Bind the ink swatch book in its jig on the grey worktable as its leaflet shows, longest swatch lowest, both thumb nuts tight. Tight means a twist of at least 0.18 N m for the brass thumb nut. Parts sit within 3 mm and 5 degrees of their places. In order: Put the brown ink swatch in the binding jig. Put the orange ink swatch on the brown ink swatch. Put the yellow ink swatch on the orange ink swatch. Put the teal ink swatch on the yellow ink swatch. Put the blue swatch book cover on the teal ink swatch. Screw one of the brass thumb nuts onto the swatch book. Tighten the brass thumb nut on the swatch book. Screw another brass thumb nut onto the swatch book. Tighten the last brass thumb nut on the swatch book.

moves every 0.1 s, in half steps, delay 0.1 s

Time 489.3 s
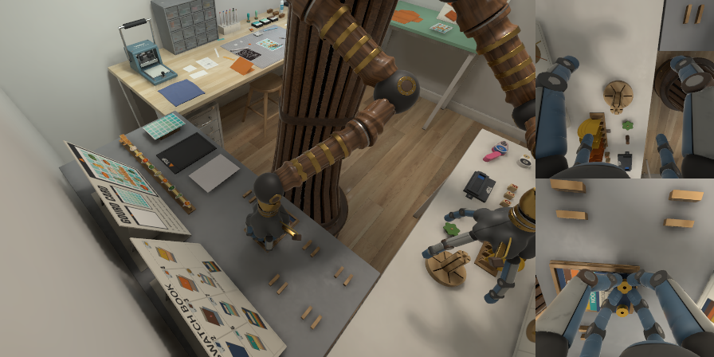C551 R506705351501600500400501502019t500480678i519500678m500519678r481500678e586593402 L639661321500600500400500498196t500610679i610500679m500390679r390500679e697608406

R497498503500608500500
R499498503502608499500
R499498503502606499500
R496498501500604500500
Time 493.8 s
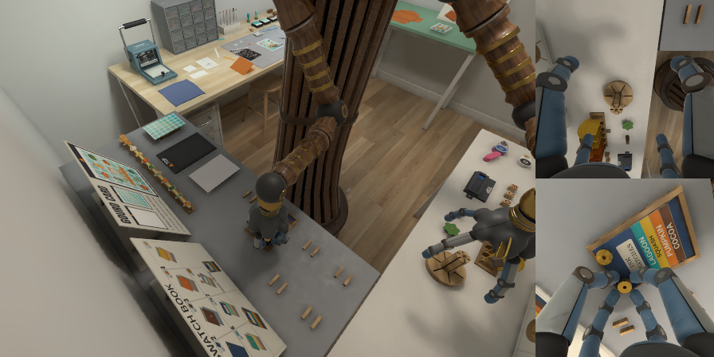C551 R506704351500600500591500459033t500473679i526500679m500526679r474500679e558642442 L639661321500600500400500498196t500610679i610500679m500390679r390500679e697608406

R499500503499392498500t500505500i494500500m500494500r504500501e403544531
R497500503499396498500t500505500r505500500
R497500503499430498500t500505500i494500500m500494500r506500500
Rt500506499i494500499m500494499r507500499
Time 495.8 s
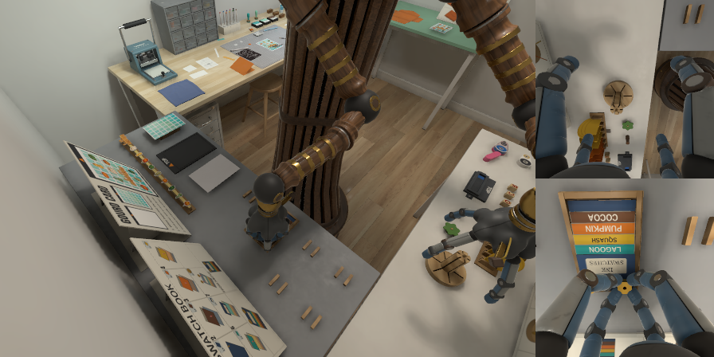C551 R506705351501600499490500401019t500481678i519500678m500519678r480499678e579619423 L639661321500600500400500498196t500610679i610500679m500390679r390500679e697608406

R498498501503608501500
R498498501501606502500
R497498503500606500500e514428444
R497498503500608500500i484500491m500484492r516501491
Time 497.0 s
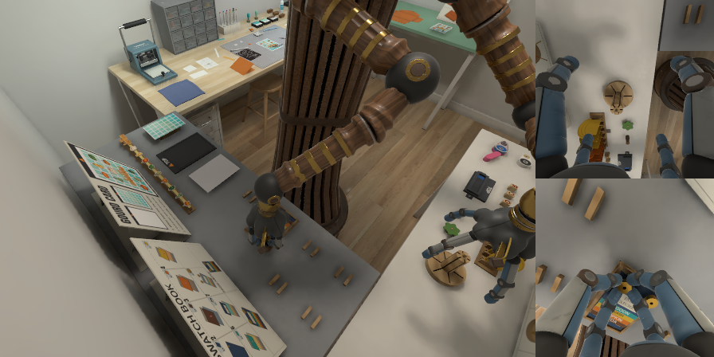C551 R506705351501600500458501591019t500480678i519499678m500519678r480499678e581571384 L639661320500600500400500498196t500610679i610500679m500390679r390500679e697608406

R499498503502602499500
R496498501502602499500
R496498501500604500500
R499498503500580500500t500505497i492500496m500492496r509501496
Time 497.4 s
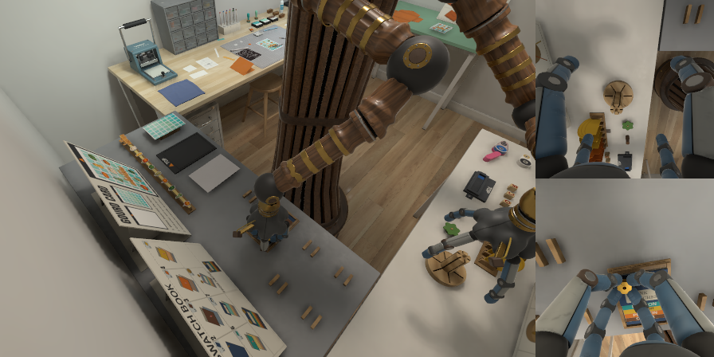C551 R506705351501600500526500597019t500480678i519500678m500519678r480499678e575561377 L639661321500600500400500498196t500610679i610500679m500390679r390500679e697608406

R499498503502536499500t500499500i500499500m500499500r501500500
Ri501500500m500501500r499500500
Rt500498500i502500500m500501500r499500500
Ri502500499m500502499r498500499
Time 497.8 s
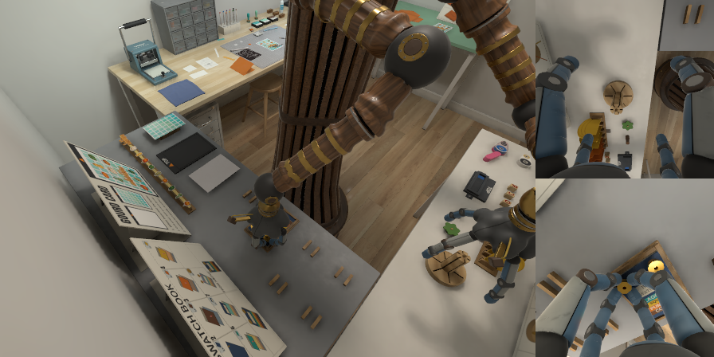C551 R506705351501600500559500581022t500479678i520499678m500520679r479499679e571556373 L639661321500600500400500498196t500610679i610500679m500390679r390500679e697608406

Rt500497499i503500499m500502499r498500499
Rt500497500i503500500m500503499r497500499
Rt500498500m500504500
Rt500499501i503500501
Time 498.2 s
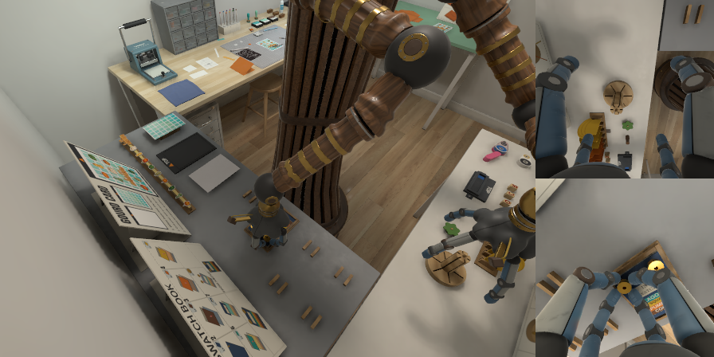C551 R506705351501600500559499581028t500476678i523499678m500523678r476499678e571557373 L639661321500600500400500498196t500610679i610500679m500390679r390500679e697608406

Rt500499501r498500501
R498498501500476500500
R498498501498434501500
R499498503498406501500t500499500i501501500
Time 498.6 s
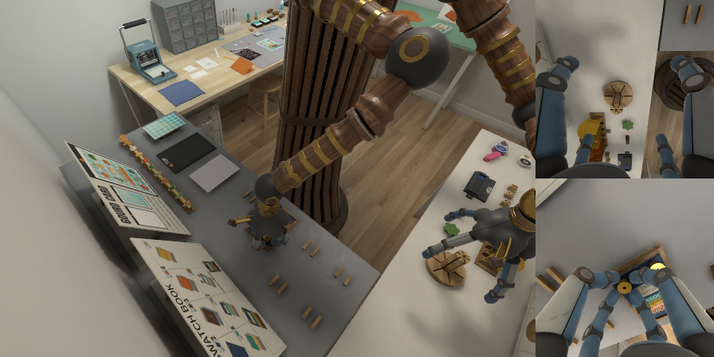C551 R506705351501600500538500593032t500474679i526499678m500526678r474499679e574560376 L639661321500600500400500498196t500610679i610500679m500390679r390500679e697608406

R499500504500398500500r500501500e530550536
R499500503500398500500
R496500501497398499500
R496500501497398499500
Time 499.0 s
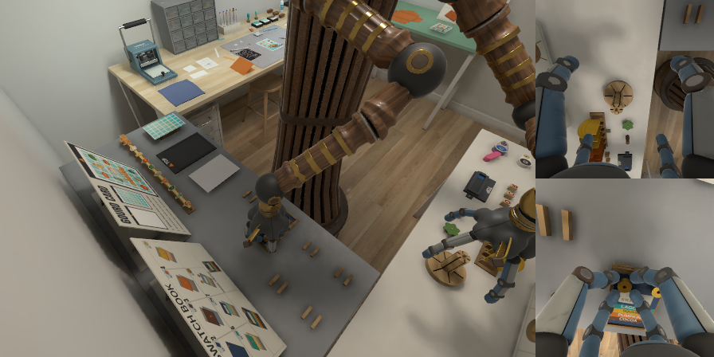C551 R506705351500600500470500595032t500474679i526500678m500526678r474500679e580568383 L639661321500600500400500498196t500610679i610500679m500390679r390500679e697608406

R498500501498396501500
R498500501500392500500e516560545
R499500503499392498500
R499500503499394498500
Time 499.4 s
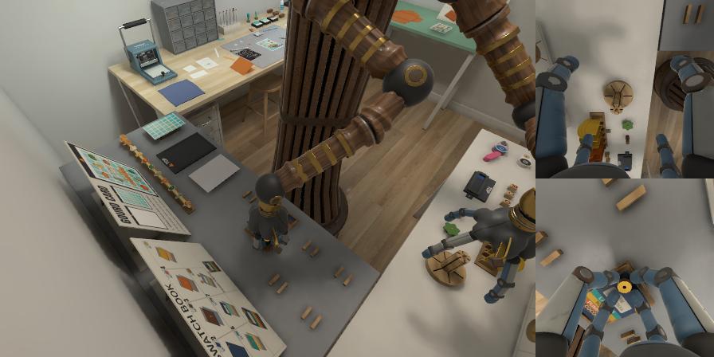C551 R506705351500600500409500542032t500474679i526500678m500526678r474500679e585582393 L639661321500600500400500498196t500610679i610500679m500390679r390500679e697608406

R496500501497394499500
R496500501497392499500
R497500503500392500500e492566550
R499500503500394500500
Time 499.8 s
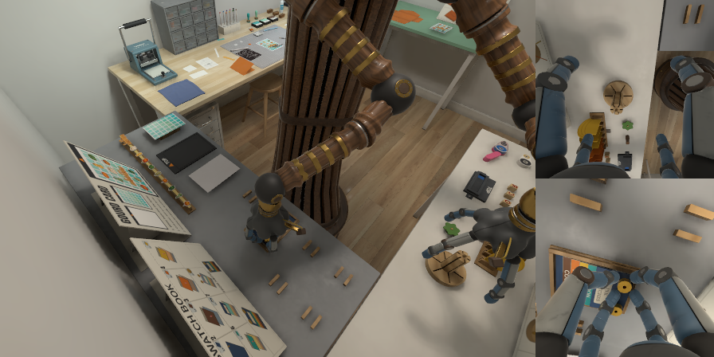C551 R506705351500600500408500461032t500474679i526500678m500526678r474500679e586597406 L639661321500600500400500498196t500610679i610500679m500390679r390500679e697608406

R498500501499394498500
R496500501499392498500
R499500503499392498500
R499500503497392499500e463566551
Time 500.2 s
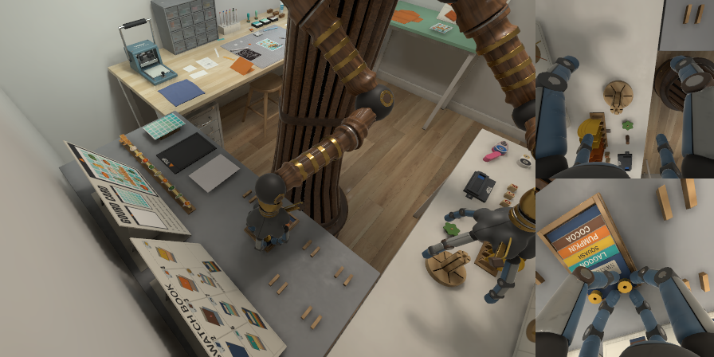C551 R506705351500600500467500406032t500474679i526500678m500526678r474500679e583613418 L639661321500600500400500498196t500610679i610500679m500390679r390500679e697608406

R496500501497392499500
R496500501499394498500
R499500503499394498500
R499500503499392498500e435562545
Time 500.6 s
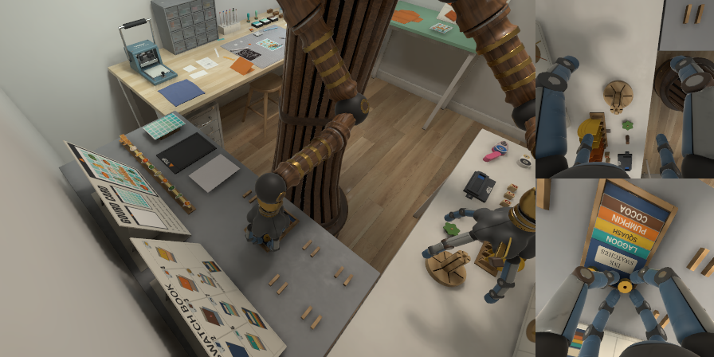C551 R506705351500600500548500412032t500474679i526500678m500526678r474500679e573628431 L639661321500600500400500498196t500610679i610500679m500390679r390500679e697608406

R498500501499392498500
R498500501499394498500
R497500503499394498500e414552537
R497498503499392498500t500504500i497500500m500497500r504500500
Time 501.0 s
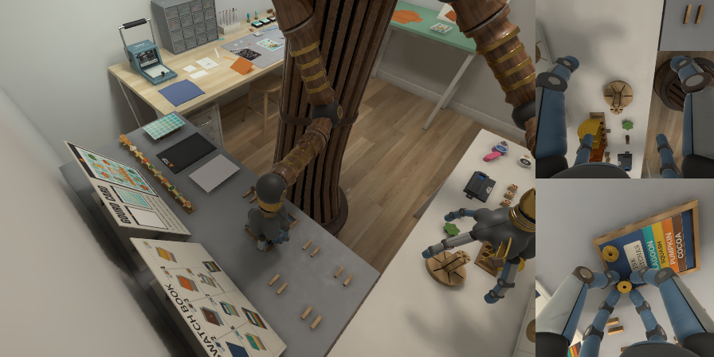C551 R506705351500600500597501477032t500474679i526500678m500526678r474500679e556642442 L639661321500600500400500498196t500610679i610500679m500390679r390500679e697608406

R496498501499392498500t500505500i491500500m500496500r505500500e400542530
R496500501499408498500t500505500
R499500503499450496500t500505500i495500500m500496500r505500500
R499500503499486496500t500505500i500499500m500496500r505500500
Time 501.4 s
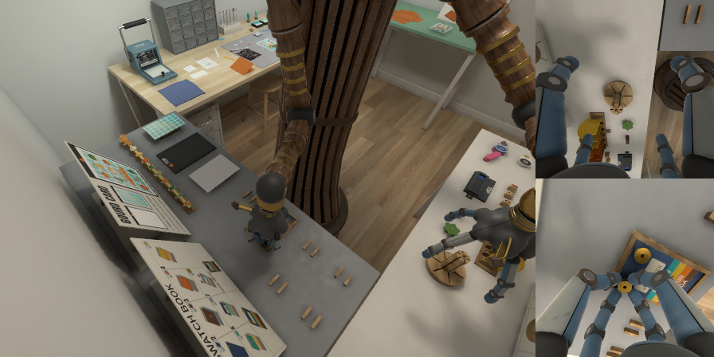C551 R506705351499600500588501548024t500479679i520501679m500522679r478500679e536651450 L639661321500600500400500498196t500610679i610500679m500390679r390500679e697608406

Rt500502500m500495500r501500500
Rt500503498i494499497m500496498r505500497
R499502503500514500500t500508495i486500493m500490494r512500493
R499500503500556500500t500513493i480500490m500484490r518500490e559482481
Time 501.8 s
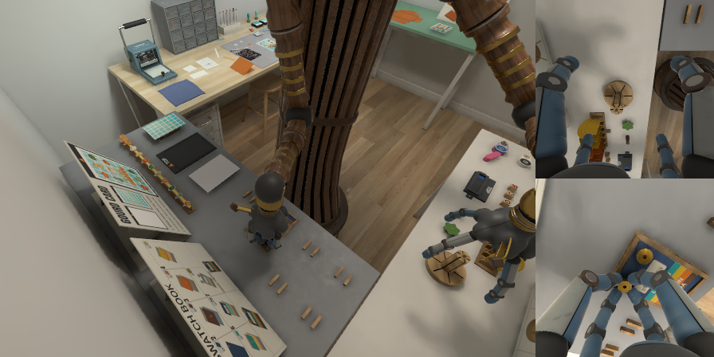C551 R506705351500600500587500549021t500480679i520500679m500521679r480500679e534652450 L640661321500600500400500498196t500610679i610500679m500390679r390500679e697608406

R499500503500594500500t500512493i481500490
R498498501500606500500i482501490e602454459
R498498501500608500500m499484491r517498491
R499498503501610502500
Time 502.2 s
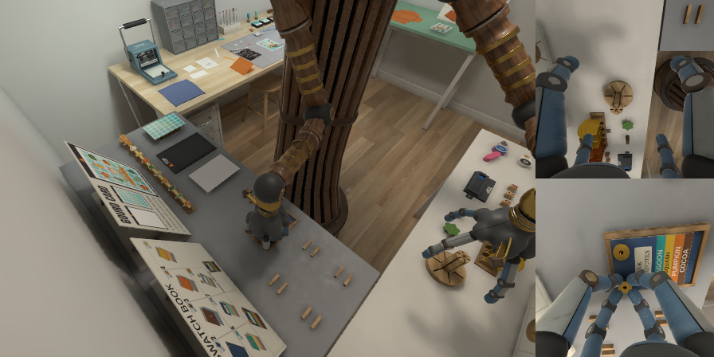C551 R506705351501600500598499482019t500481678i519500679m501520678r481501678e551646445 L640661321500600500400500498196t500610679i610500679m500390679r390500679e697608406

R497498503501610502500e584438449
R496498501501608502500
R498498501503608501500
R498498501501610502500e559428440
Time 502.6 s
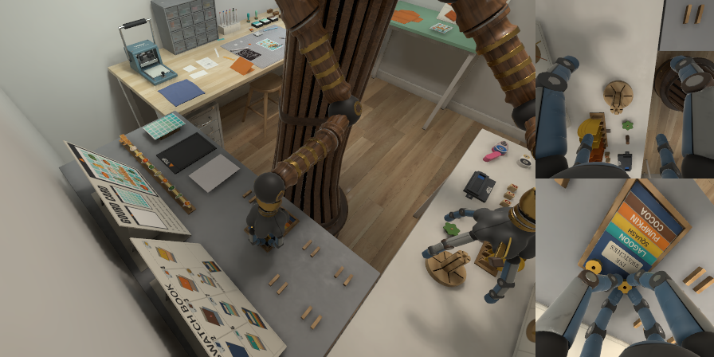C551 R506705351501600500553499415019t500481678i519500679m501520678r481501678e569632434 L639661321500600500400500498196t500610679i610500679m500390679r390500679e697608406

R496498501501610502500
R496498501501608502500
R496498501501608502500e535426438
R496498501500608500500i482503490m498485491r516497491
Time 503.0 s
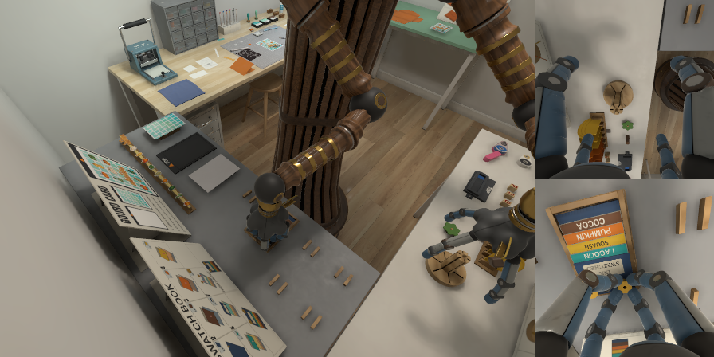C551 R506705351501600500471500404019t500481678i519500679m501520678r481501678e580617422 L640661321500600500400500498196t500610679i610500679m500390679r390500679e697608406

R497498503500608500500
R497498503503608501500
R496498501503608501500e510428439
R496498501500608500500
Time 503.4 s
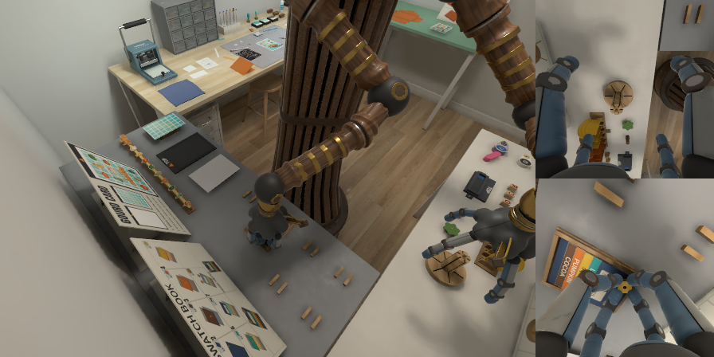C551 R506705351501600500409501458019t500481678i519500679m500519678r481500678e586601409 L639661321500600500400500498196t500610679i610500679m500390679r390500679e697608406

R497498503500606500500
R497498503501606502500
R497498503501608502500e489432446
R499498503500608500500
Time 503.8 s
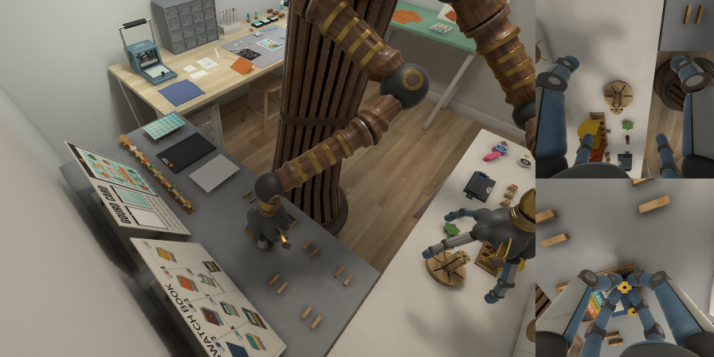C551 R506705351500600500408501538019t500481678i519500679m500519677r481500678e586586397 L639661321500600500400500498196t500610679i610500679m500390679r390500679e697608406

R497500503502606499500
R497498503502604499500
R499498503500604500500
R499500503500604500500e469442454
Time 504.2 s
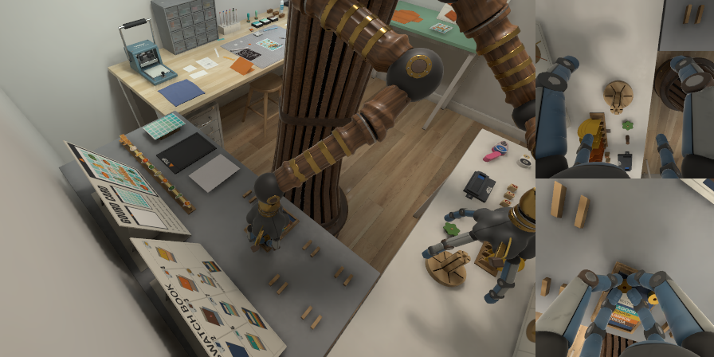C551 R506705351501600500466501594019t500481678i518500678m500519677r480499679e581572385 L639661321500600500400500498196t500610679i610500679m500390679r390500679e697608406

R499498503502602499500
R499498503502602499500
R499500503502598499500t500509495i486501492m499489494r514499492
R499498503502562499500t500503498i495500497m500495498r505499497
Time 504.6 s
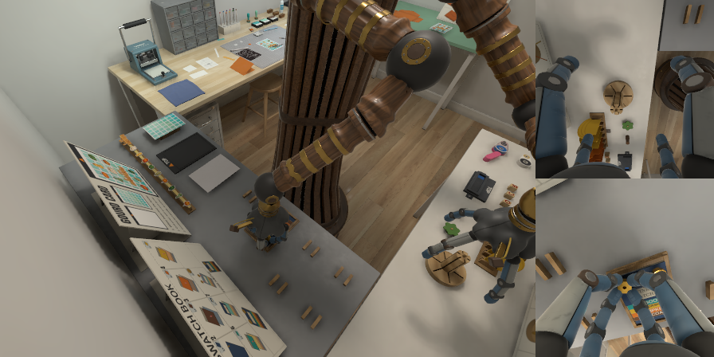C551 R506705351501600499543500590019t500481678i518501678m500519677r480499679e574560376 L639661321500600500400500498196t500610679i610500679m500390679r390500679e697608406

Rt500499500i501500500m500501500r499500500
R499500503500502500500t500499500i501500500
Rt500498500i502500500m500502500r499500500
Rt500498500i502500500r498500500
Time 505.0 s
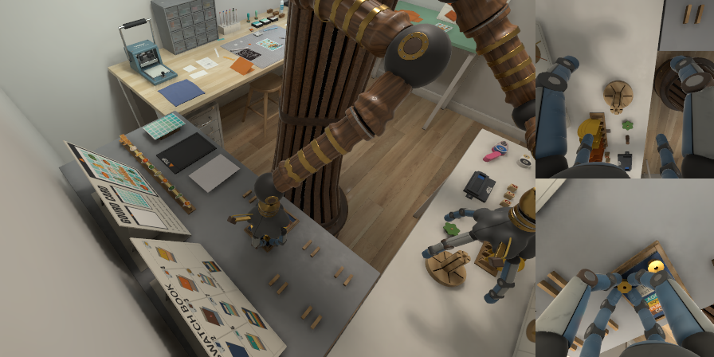C551 R506705351501600500559500581022t500479679i520500679m500521678r478500679e570556373 L639661321500600500400500498196t500610679i610500679m500390679r390500679e697608406

Rt500496500i504500500m500504500r496500500
Rm500503500
Ri504500500m500502500r497500500
Rt500499500m500501501
R499498503500496500500t500499500m500501501
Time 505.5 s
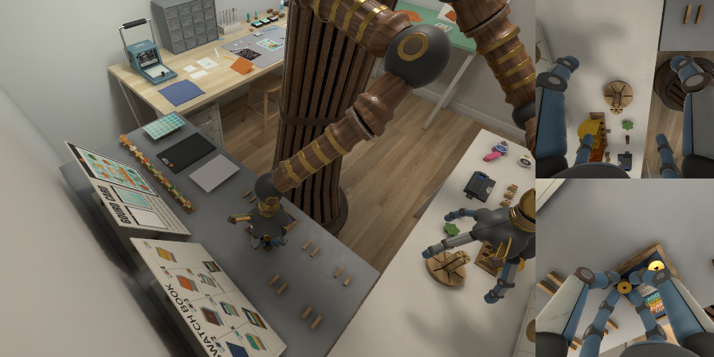C551 R506705351501600500559500581030t500475679i524500679m500524678r475500679e571556373 L639661321500600500400500498196t500610679i610500679m500390679r390500679e697608406

R499498503500460500500
R496500501500418500500m500501500
R498500501498400501500
R499498503498398501500e531550538
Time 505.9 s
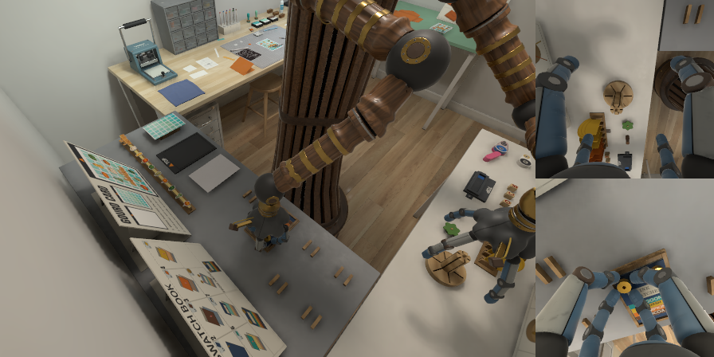C551 R506705351501600500530500595031t500474679i526500679m500525679r474500679e574561376 L639661321500600500400500498196t500610679i610500679m500390679r390500679e697608406

R497498503500398500500
R496500501499398498500
R498502501499396498500
R499500503497394499500
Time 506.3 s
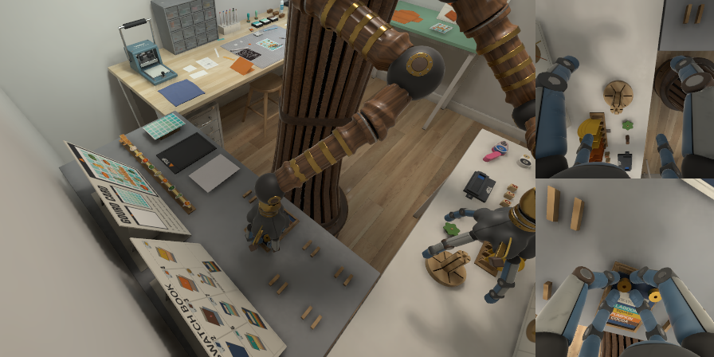C551 R506705351501600500444500583032t500474679i526500679m500526679r474500679e583576388 L639661321500600500400500498196t500610679i610500679m500390679r390500679e697608406

R499500503497394499500e517560547
R499500503498394501500
R498500501500394500500
R496500501499392498500
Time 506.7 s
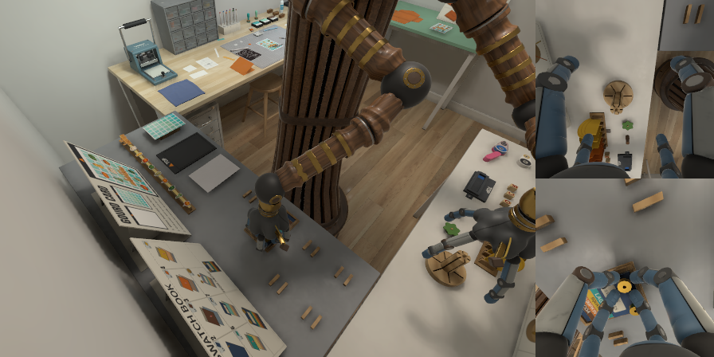C551 R506705351500600500403500525032t500474679i526500679m500526679r474500679e586586397 L639661321500600500400500498196t500610679i610500679m500390679r390500679e697608406

R496500501499392498500e494566549
R496500501497394499500
R499500503497394499500
R499500503500392500500e480570552
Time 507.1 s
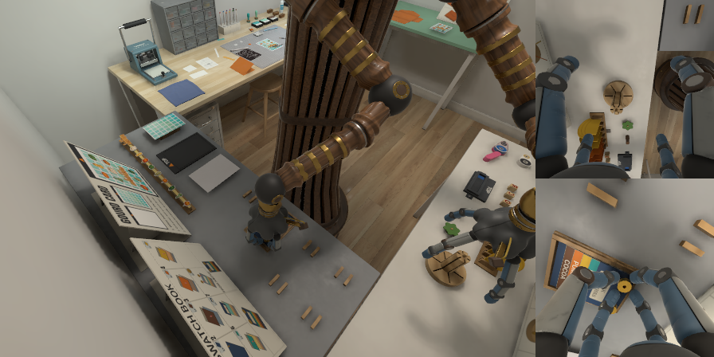C551 R506705351500600500423500437032t500474679i526500679m500526679r474500679e585606413 L639661321500600500400500498196t500610679i610500679m500390679r390500679e697608406

R499500503500392500500
R499502503499392498500
R496500501499392498500e458570549
R496500501499394498500
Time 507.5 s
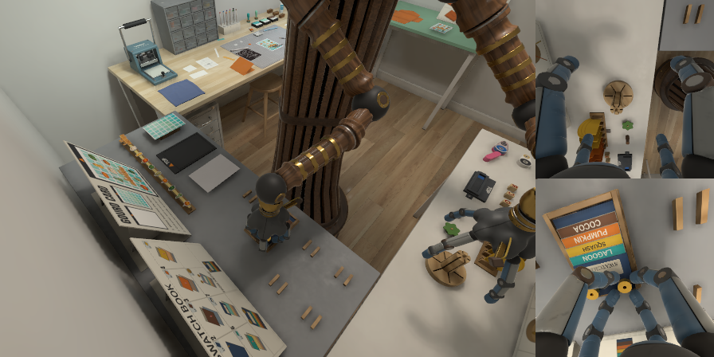C551 R506705351500600500486500401032t500474679i526500679m500526679r474500679e580618423 L639661321500600500400500498196t500610679i610500679m500390679r390500679e697608406

R498500501499394498500
R499500503499392498500e438566548
R497500503499392498500
R497500503499394498500
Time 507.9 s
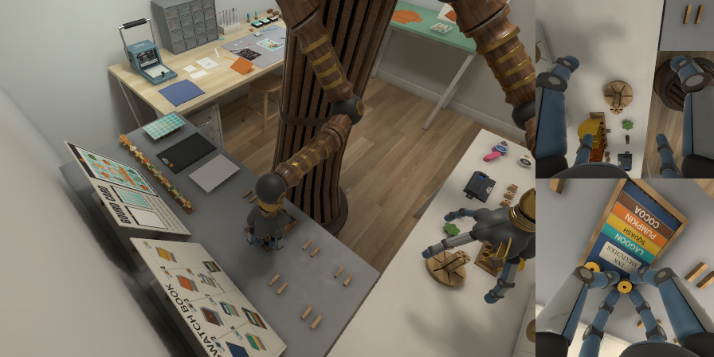C551 R506705351500600500564501423032t500474679i526500679m500526679r474500679e569633435 L639661321500600500400500498196t500610679i610500679m500390679r390500679e697608406

R496500501499394498500e419554540
R498500501499392498500
R499500503499392498500t500504500i496500500m500495500r505500500e405546532
R497500503499394496500
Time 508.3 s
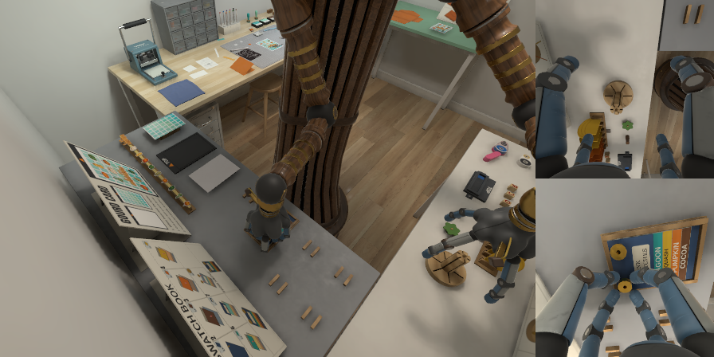C551 R506705351499600500600501496032t500474679i526500679m500526679r474500679e550646445 L639661321500600500400500498196t500610679i610500679m500390679r390500679e697608406

R496500501499422496500t500505500i495500500r505500500
R496500501499466498500t500505500i495500500m500495500r505500500
R499500503i495500500m500499500r501500500
Rt500501500i499500499m500498499r503500499
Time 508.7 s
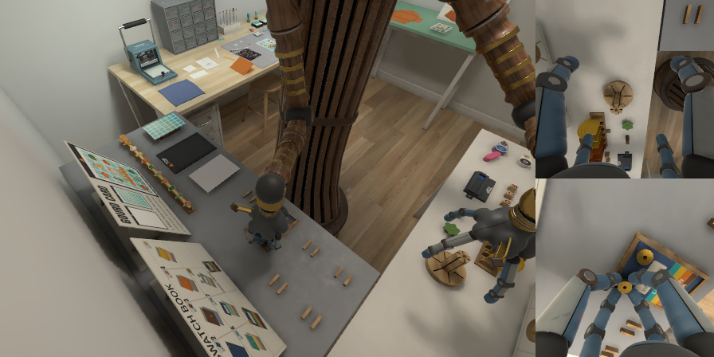C551 R506705351500600500586500551024t500479679i522500679m500522679r478500679e534652450 L639661321500600500400500498196t500610679i610500679m500390679r390500679e697608406

Rt500505497i492500496m500491495r509501495
R499502503499530498500t500509494i486500491m500484491r516501491e538488486
R499500503499576498500t500510494i485500492r516501491
R499498503500602500500i485500492m500484491r516500491e600458464
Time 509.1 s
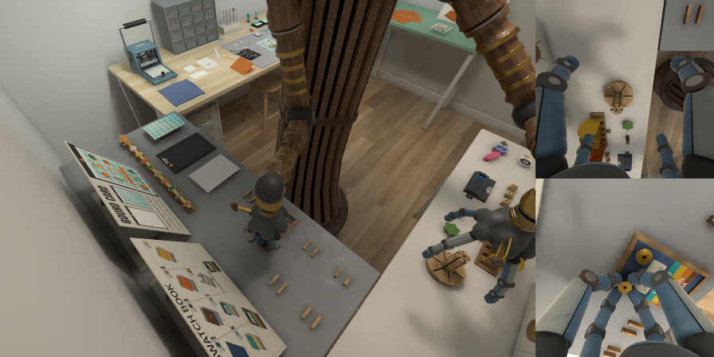C551 R506705351501600500594499535021t500480678i520500678m500521678r480500679e542649448 L639661321500600500400500498196t500610679i610500679m500390679r390500679e697608406

R498498501501608502500t500510494i484500491m500483490r518500490
R498498501501610502500
R498498501501610502500m500483491e588440449
R496498501501610502500r517501491
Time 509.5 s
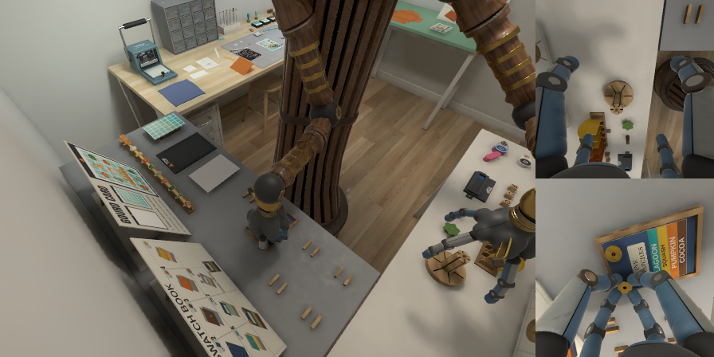C551 R506705351501600500593499464020t500481678i519500678m500520678r480499678e558641441 L640661321500600500400500498196t500610679i610500679m500390679r390500679e697608406

R498498501501610502500
R499498503501608502500e564430441
R497498503500608500500
R496498501500608500500
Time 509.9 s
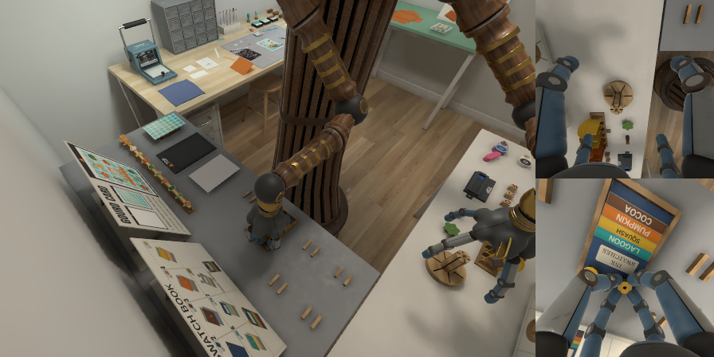C551 R506705351501600500526499403020t500481678i519500678m499520678r480499678e577623426 L639661321500600500400500498196t500610679i610500679m500390679r390500679e697608406

R496498501503608501500
R498498501503608501500e533424437
R498498501501608502500
R496498501500596500500
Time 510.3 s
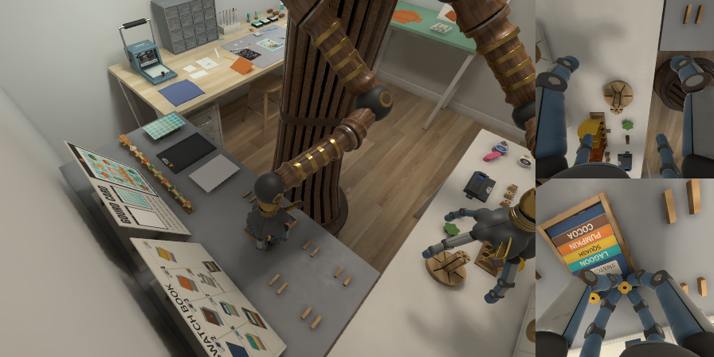C551 R506705351501600500454500411020t500481678i519500678m500520678r480499678e583611416 L639661321500600500400500498196t500610679i610500679m500390679r390500679e697608406

R497498503500576500500m500485492r517502491
R497498503501566502500e505454462
R499498503500564500500
R498498501500562500500t500507497i489502495m498490495r511501495
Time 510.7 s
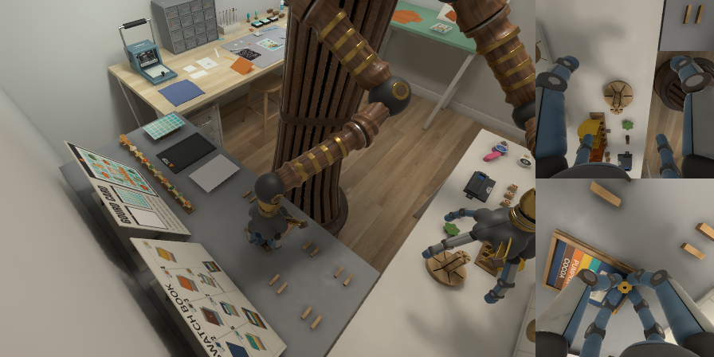C551 R506705351500600500410500457020t500480678i520499678m501520678r480500678e586598407 L639661321500600500400500498196t500610679i610500679m500390679r390500679e697608406

R496498501500562500500i489503494r511500494
R496498501500562500500i489505494r511498494
R499498503502562499500i489506494m495490495r512497494
R499498503502562499500t500509495i487505493m497489494r513495493
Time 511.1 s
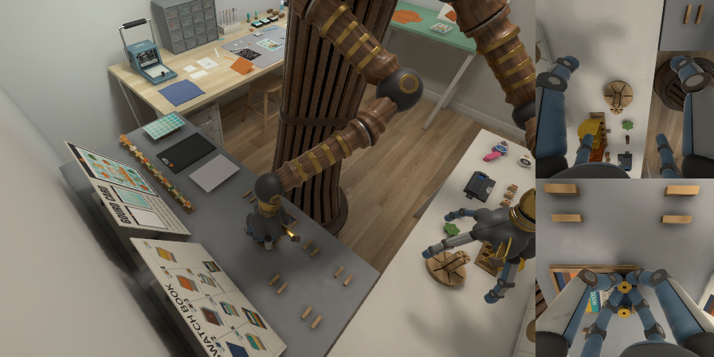C551 R506705351501600499400501504020t500480678i520498678m501519678r480503678e586590400 L639661321500600500400500498196t500610679i610500679m500390679r390500679e697608406

R499498503500564500500t500508496i489505494m496491495r511494494e492458465
R498498501500564500500i489506495r510494495
R498498501500562500500i489506494m495490495r511493494
R498498501500562500500i490506495m495491496r510493495
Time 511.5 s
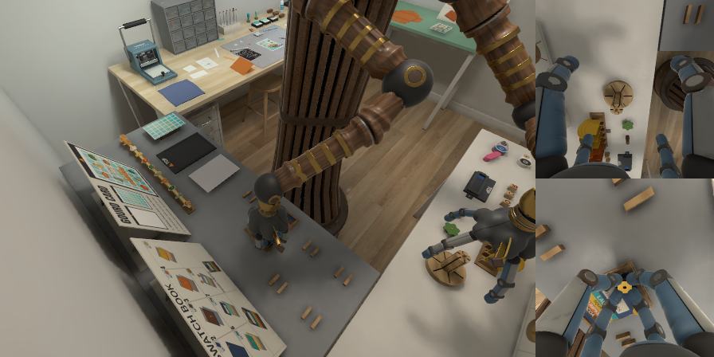C551 R506705351501600500417501555019t500480678i519498678m502519678r481502678e584579391 L639661321500600500400500498196t500610679i610500679m500390679r390500679e697608406

R499498503500564500500i489506494m495490495r512493494
R497498503501564502500t500509495i487506493m495488494r514493493
R497498503502564499500t500511494i486506492m495486492r515493491
R498498501500564500500i485506491r516493491e490484484
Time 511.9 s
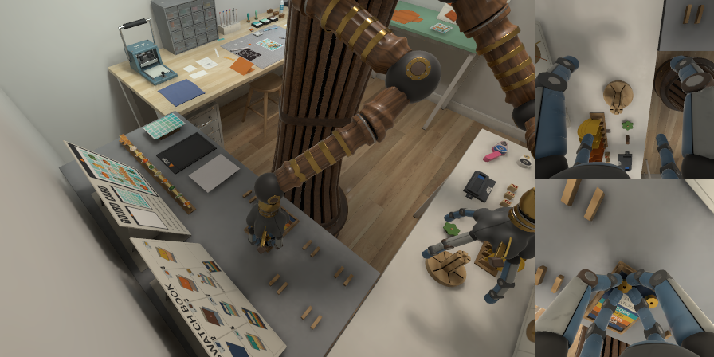C551 R506705351500600500452500588019t500480678i519499678m501519678r481501678e581571385 L639661321500600500400500498196t500610679i610500679m500390679r390500679e697608406

R498500501500562500500e496496495
R499498503500552500500m494486492r516492491
R497498503500536500500
R496498501500524500500i485508492m492486493r516491492e500502500
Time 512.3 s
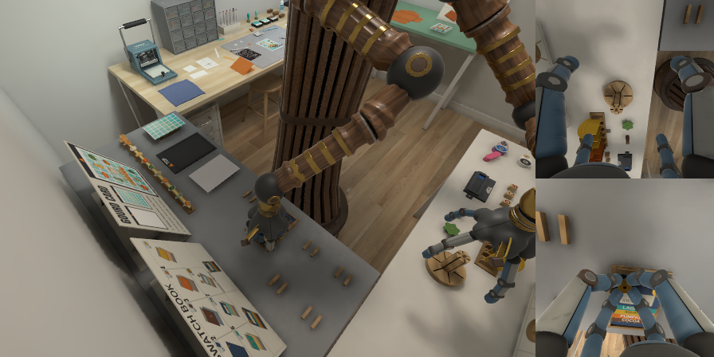C551 R506705351501600500489500599019t500480678i519498678m502519678r481501678e580570384 L639661321500600500400500498196t500610679i610500679m500390679r390500679e697608406

R496498501500522500500e505514509
R499498503500494500500r516490491e496496495
Re492488488
hold
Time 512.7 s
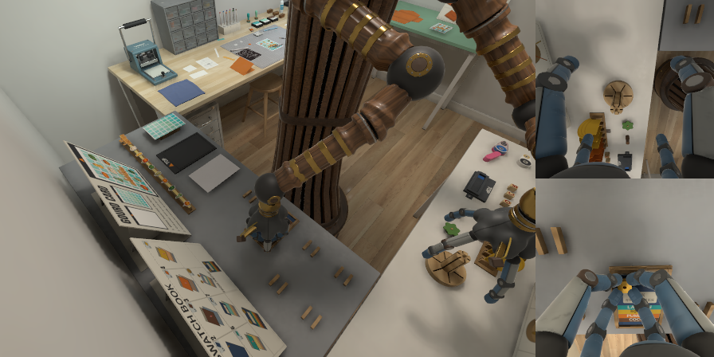C551 R506705351501600500495500600019t500480678i519499678m502519678r481500679e580569383 L640661321500600500400500498196t500610679i610500679m500390679r390500679e697608406

Ri485508492m492486492
hold
R499500503500506500500t501516491i479508487m492480488r522491486e501506504
R499500503500516500500t501517490i477508486m491478487r524491485e506514511
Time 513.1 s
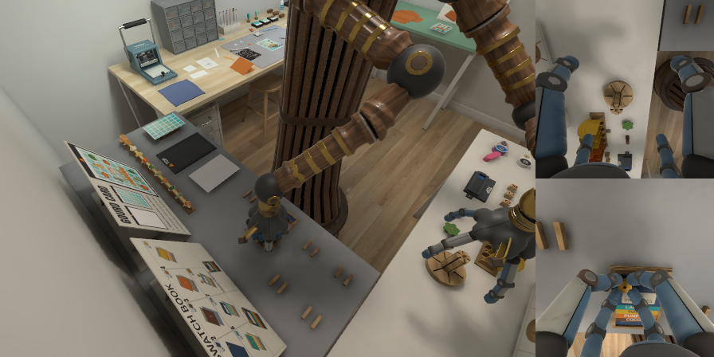C551 R506705351501600500495500600019t500480678i519499678m501519678r481500679e580569383 L639661321500600500400500498196t500610679i610500679m500390679r390500679e697608406

R498498501500524500500t501517490e506516511
R498498501500526500500t501517490i477509486r524490485
R499498503498526501500
R499498503498526501500
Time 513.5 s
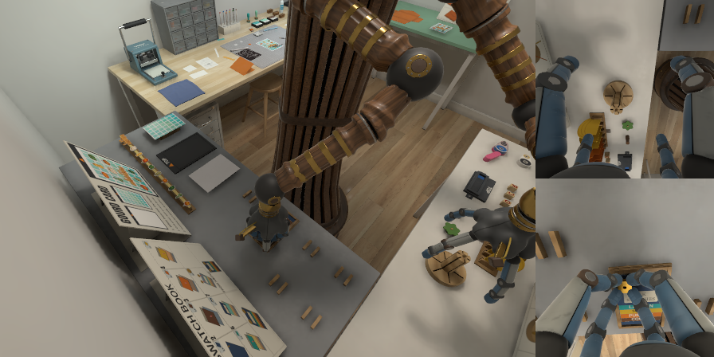C551 R506705351500600500509500600018t500481678i519499678m502519678r481500678e581571385 L639661321500600500400500498196t500610679i610500679m500390679r390500679e697608406

R498498501500528500500e493494492
R498496501500528500500m490478486r524489484e501506504
R498496501500524500500e506514511
R498498501500518500500
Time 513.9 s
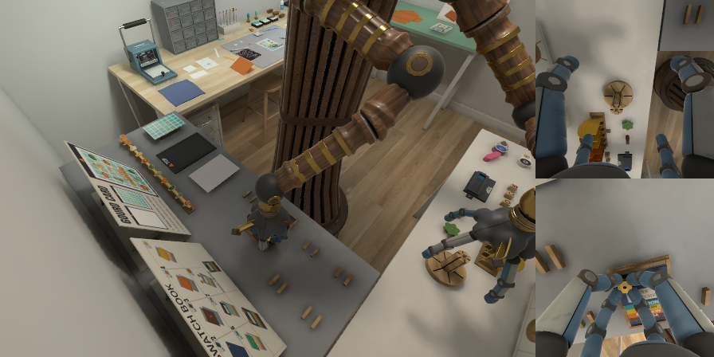C551 R506705351500600500527500596019t500481678i519499678m502519678r481500678e581571385 L639661321500600500400500498196t500610679i610500679m500390679r390500679e697608406

R498498501500512500500t501517490i477510486m489478486r524488484
R498500501500500500500
hold
hold
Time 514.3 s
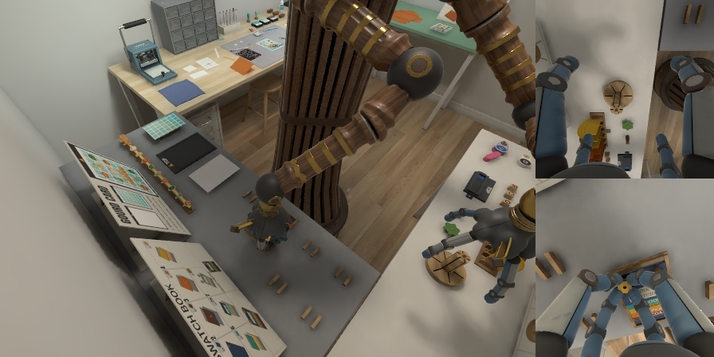C551 R506705351500600500532500595019t500481678i519499678m502519678r481500678e582572386 L639661321500600500400500498196t500610679i610500679m500390679r390500679e697608406

Rt501517490i477511486m488478486r524488484
hold
Rt501516490i478509486m491478486r524490485
Rt500508496i489504495m496489495r512496494
Rt500499500i500499500m500499500r501500500
Ri501500500m500501500r499500500
Rt500498500i501501500m499501500r498499500
